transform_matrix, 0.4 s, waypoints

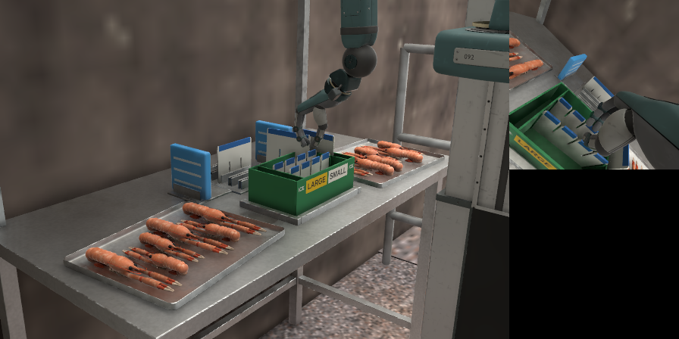R 63 -417 157, -2 0 -100, 0 -100 0, 12, tips 16 36 122, 23 62 125, 6 63 124. Base. Camera 1139 326 522, -72 -62 -32, -65 76 0
matrix: 1.000 0.003 -0.022 0.063 0.003 -1.000 -0.004 -0.417 -0.022 0.004 -1.000 0.157; gripper: 0.012; thumb: 0.016 0.036 0.122; index: 0.023 0.062 0.125; middle: 0.006 0.063 0.124
base: 0.000 0.000 0.000

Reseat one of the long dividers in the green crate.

matrix: 1.000 0.003 -0.022 0.062 0.003 -1.000 -0.004 -0.418 -0.022 0.004 -1.000 0.148; gripper: 0.017; thumb: 0.015 0.030 0.125; index: 0.024 0.063 0.125; middle: 0.006 0.063 0.125
base: 0.000 0.000 0.001
